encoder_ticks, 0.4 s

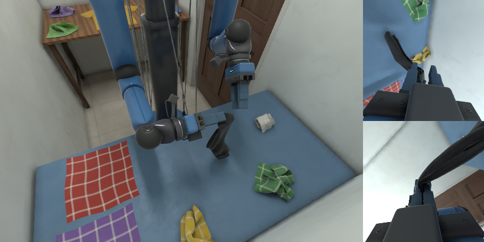R joints -1 3 97 88 -88 38, 461 15 1015, 2 100 -3, -47 -2 -88, 7. L joints -21 -13 143 -4 -82 103, 446 91 1027, 71 -20 -67, 68 -3 73, 28. Torso joints 699. Base. Camera 736 -228 1444, -56 23 -79, 36 93 2
2035,2087,3148,3047,1043,2482,7,1808,1899,3675,2002,1113,3220,28,699,0,0,2048

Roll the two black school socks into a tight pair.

2035,2086,3170,3017,1037,2314,8,1950,1857,3676,2221,1185,3076,32,699,0,0,2048
